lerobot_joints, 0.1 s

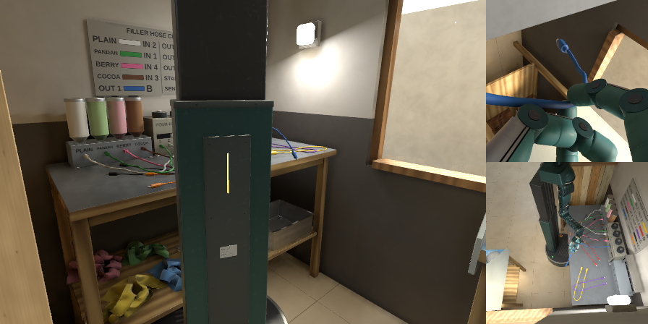R joints 38 -13 119 -10 -100 57, 236 -271 147, -10 -78 -62, -8 -62 78, 16, tips 0 29 106, 8 5 147, -9 5 148. Torso joints 792. Base. Camera -789 169 298, 92 -31 -25, -32 -95 1
{"j1.pos": 38.1, "j2.pos": -12.8, "j3.pos": 119.1, "j4.pos": -9.9, "j5.pos": -100.3, "j6.pos": 56.8, "grip.pos": 11, "thumb_x.pos": 0.0, "thumb_y.pos": 29.3, "thumb_z.pos": 105.9, "index_x.pos": 8.2, "index_y.pos": 4.7, "index_z.pos": 147.0, "middle_x.pos": -8.6, "middle_y.pos": 5.0, "middle_z.pos": 147.5, "t1.pos": 792.3, "forward.pos": 0.0, "left.pos": 0.0, "turn_left.pos": 0.0}

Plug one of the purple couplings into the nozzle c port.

{"j1.pos": 42.7, "j2.pos": -10.7, "j3.pos": 118.8, "j4.pos": -9.7, "j5.pos": -98.2, "j6.pos": 42.2, "grip.pos": 12, "thumb_x.pos": 0.0, "thumb_y.pos": 29.2, "thumb_z.pos": 106.0, "index_x.pos": -9.8, "index_y.pos": -5.3, "index_z.pos": 134.0, "middle_x.pos": 10.0, "middle_y.pos": -5.8, "middle_z.pos": 133.6, "t1.pos": 792.2, "forward.pos": 0.1, "left.pos": 0.0, "turn_left.pos": 0.0}
